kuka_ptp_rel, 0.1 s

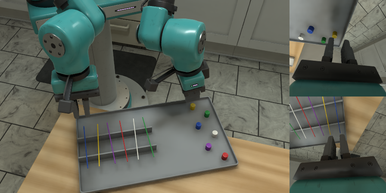R joints -13 44 100 -42 37 53, 695 -151 109, 18 -4 -98, -14 -99 1, 14. L joints -14 53 91 -41 51 126, 702 136 64, 2 19 -98, -99 15 1, 22. Camera 1149 -158 659, -61 22 -76, 34 94 0

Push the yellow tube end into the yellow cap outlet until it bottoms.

R: PTP_REL {A1 -0.05, A2 1.24, A3 -0.67, A4 -1.90, A5 -0.87, A6 2.45}
L: PTP_REL {A1 0.36, A2 0.13, A3 -0.31, A4 -0.97, A5 0.57, A6 0.19}
